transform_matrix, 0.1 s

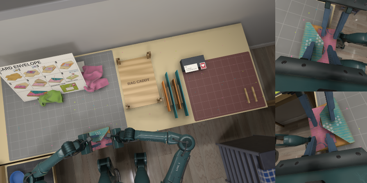R 368 34 834, -12 71 -70, 99 7 -10, 30. L 382 90 848, 6 -57 -82, -99 -11 0, 40. Base. Camera 440 -162 2092, 16 -2 -99, -15 -99 0
right matrix: 0.021 0.993 -0.117 0.368 0.705 0.068 0.705 0.034 0.708 -0.098 -0.699 0.834; gripper: 0.030
left matrix: 0.090 -0.994 0.059 0.382 -0.814 -0.107 -0.570 0.090 0.573 0.003 -0.819 0.848; gripper: 0.040
base: 0.000 0.000 0.000

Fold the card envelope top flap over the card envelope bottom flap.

right matrix: 0.027 0.992 -0.123 0.366 0.713 0.067 0.698 0.034 0.701 -0.107 -0.705 0.829
left matrix: 0.090 -0.994 0.057 0.382 -0.814 -0.107 -0.571 0.090 0.573 0.005 -0.819 0.847
